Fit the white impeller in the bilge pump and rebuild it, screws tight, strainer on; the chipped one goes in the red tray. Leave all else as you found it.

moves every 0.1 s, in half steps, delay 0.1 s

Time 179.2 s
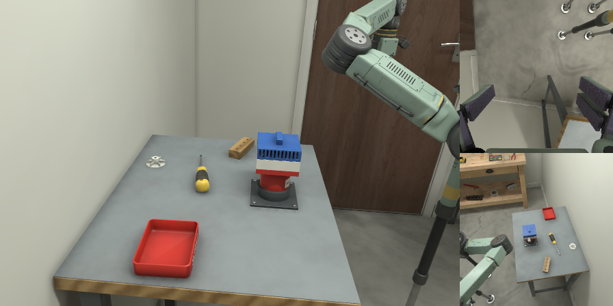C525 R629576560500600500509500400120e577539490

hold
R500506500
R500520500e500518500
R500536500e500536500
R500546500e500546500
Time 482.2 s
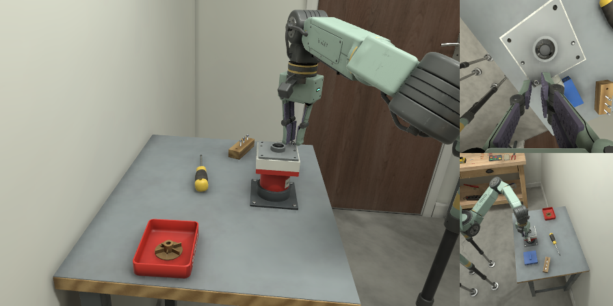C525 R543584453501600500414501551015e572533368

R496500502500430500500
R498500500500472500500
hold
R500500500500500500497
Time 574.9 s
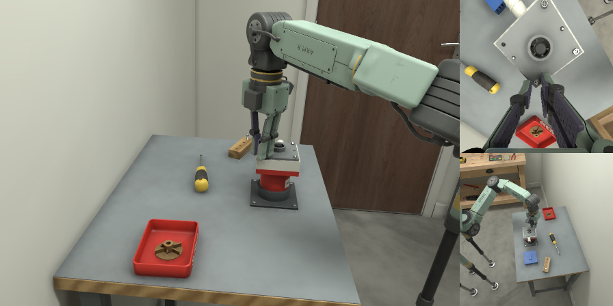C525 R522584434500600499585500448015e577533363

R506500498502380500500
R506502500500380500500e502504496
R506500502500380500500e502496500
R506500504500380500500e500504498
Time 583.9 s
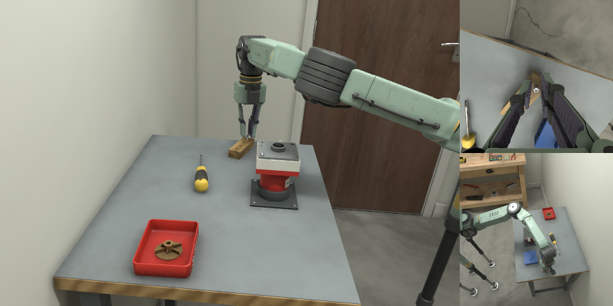C525 R520606515500600500597500523015e549542429

hold
hold
hold
hold
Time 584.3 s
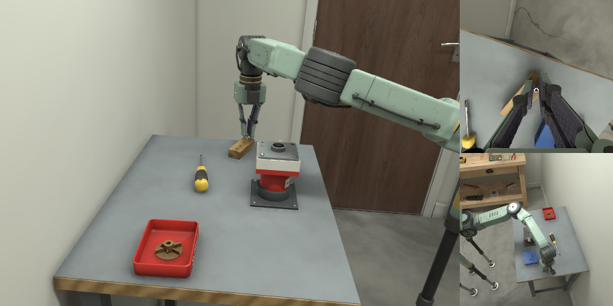C525 R520606515500600500597500523009e549542429

R500498500500500500497
hold
hold
hold
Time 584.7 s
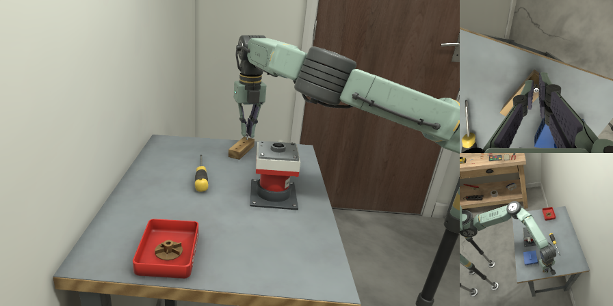C525 R520606515500600500597500523008e549542429

R500480500
R500458496500496500500
R502438480500476500500
R503430460500450500500e507476462
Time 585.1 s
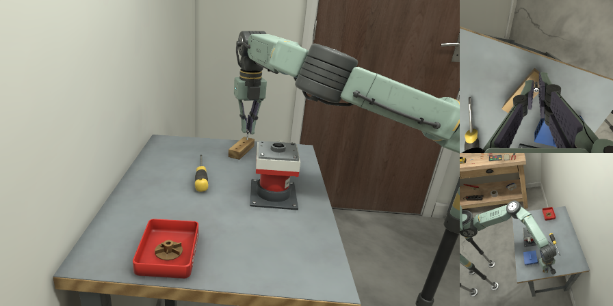C525 R520600514500600500596500526008e551538428

R503436436500422500500e507480440
R505448418500402500500e507484424
R505450410500390500500e513480418
R507452410500390498500e515486420
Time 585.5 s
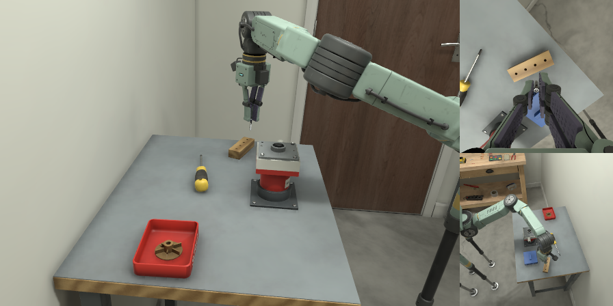C525 R521587500499600501565500576008e553534412

R507452410498390498500e521482424
R505452410498390498500e523486426
R505454412500392498500e531478430
R507456410500390498500e531488428
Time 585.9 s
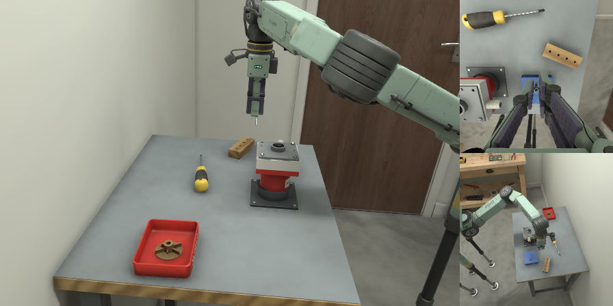C525 R522577483499600501499499600008e556531400

R507462406498390498500e535486428
R505476404498390498500e537492429
R505492412500400500500e535502432
R505510424500416498500e533504440
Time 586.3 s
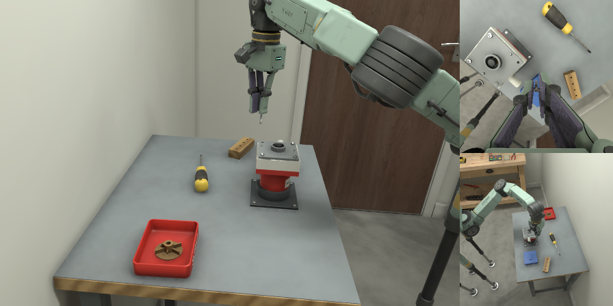C525 R524569460499600501420499560008e566529380

R503524452498448498500e523502462
R502532480498478500500
R500526498
hold
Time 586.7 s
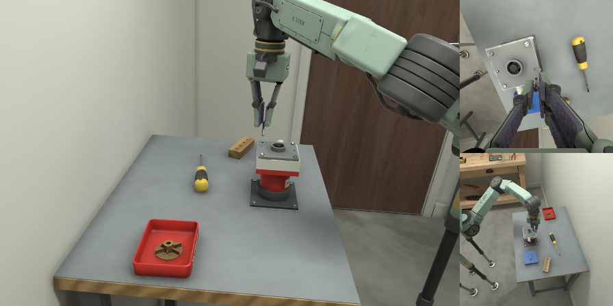C525 R524574452499600500405499532008e569529375

hold
hold
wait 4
R502502502
R502504502
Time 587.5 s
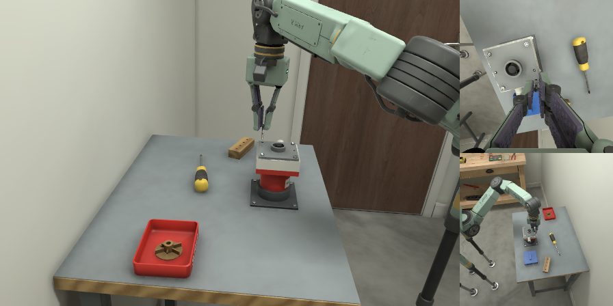C525 R524575452499600500405499532008e569530375

R502506500
R500508500
R500510500
R500510500
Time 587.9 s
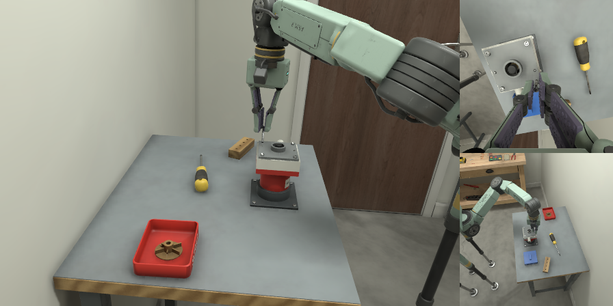C525 R524577452499600500405499532008e568530375

R500510500
R500510500
R500512500
R500512500
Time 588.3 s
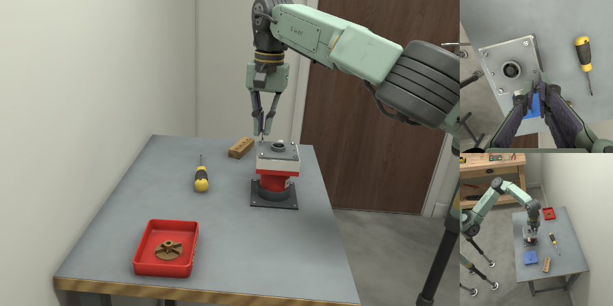C525 R524579452500600500405500532008e568531374

R500510500
R500510500
R500510500
R498510500
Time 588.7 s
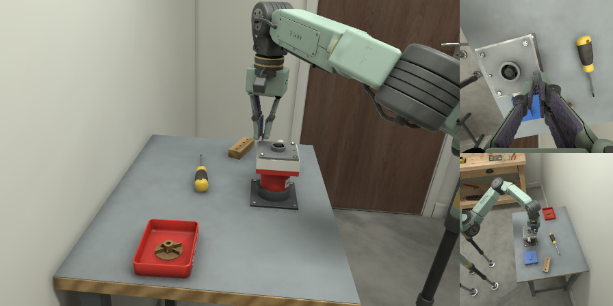C525 R524581452499600500405499532008e568532374

R500510498
R500512500
R500512500
R500508500
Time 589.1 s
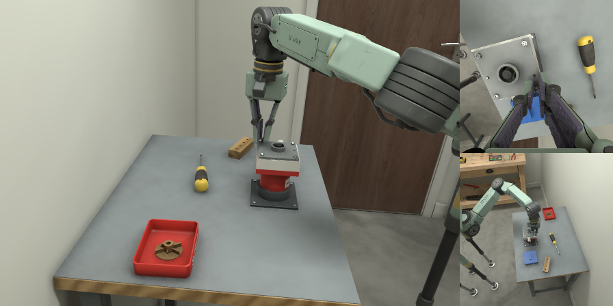C525 R524584452500600500405500532008e568533374

hold
hold
R498500502500550498500
R494500504500598498500
